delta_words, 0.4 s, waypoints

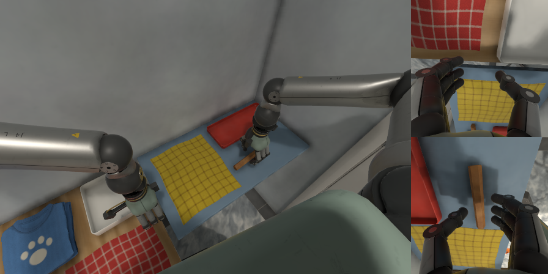R 186 648 415, -2 100 2, 61 3 -79, 41, tips 0 -30 145, 23 29 147, 0 29 147, -23 29 147. L -181 617 184, 0 100 0, -53 0 85, 56, tips 0 38 145, 23 -36 147, 0 -36 147, -23 -36 147. Base. Head -23 52. Camera 705, 0 79 61, 100 0 0

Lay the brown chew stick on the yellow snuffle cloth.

R down 41 away 1 ccw 1 open 1t500500500i500500500m500500500r500500500 L up 1 near 1t500500500i500500500m500500500r500500500 B500500500
